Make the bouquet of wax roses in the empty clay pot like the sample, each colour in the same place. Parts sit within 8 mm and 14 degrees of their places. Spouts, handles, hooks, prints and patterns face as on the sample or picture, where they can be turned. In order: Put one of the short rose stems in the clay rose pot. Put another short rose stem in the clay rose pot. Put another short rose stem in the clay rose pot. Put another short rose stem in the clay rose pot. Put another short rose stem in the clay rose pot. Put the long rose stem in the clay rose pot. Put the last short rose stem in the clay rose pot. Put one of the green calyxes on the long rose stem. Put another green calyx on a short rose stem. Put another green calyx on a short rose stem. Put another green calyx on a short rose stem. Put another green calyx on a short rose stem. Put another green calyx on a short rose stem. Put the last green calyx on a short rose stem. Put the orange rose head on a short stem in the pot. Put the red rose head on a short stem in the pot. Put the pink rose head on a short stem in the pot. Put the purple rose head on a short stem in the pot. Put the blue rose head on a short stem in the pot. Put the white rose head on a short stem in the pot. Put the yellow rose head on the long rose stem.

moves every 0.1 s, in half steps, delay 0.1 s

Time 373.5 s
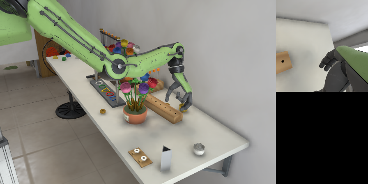C527 R542628478460591490586533462059t515510624i524584625m506584625r490541566e479577449

R522518460499514488500
R535526435498522481500
R545530414499526473500
R549530401500528467500
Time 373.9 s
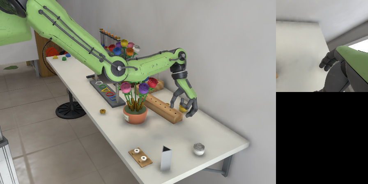C527 R549633465472596494584522450059t515510624i524584625m506584625r490541566e479578440

R548524396501528466500
R544518400501526469500
R537514411502524473500
R527510431501518479500
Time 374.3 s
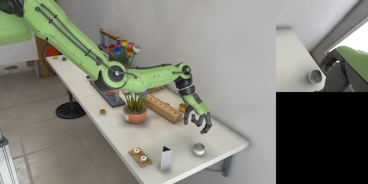C527 R559638446491600498576506436059t515510624i524584625m506584625r490541566e478578430

R517506454502512486500
R507502477
R501498492500502497500
R499498498
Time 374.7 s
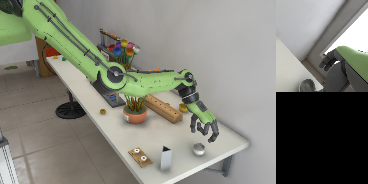C527 R563639438500600500571500430059t515510624i524584625m506584625r490541566e478577424

hold
R500502500
R500510503500494500500
R498520507500488500500
R496536508500480500500
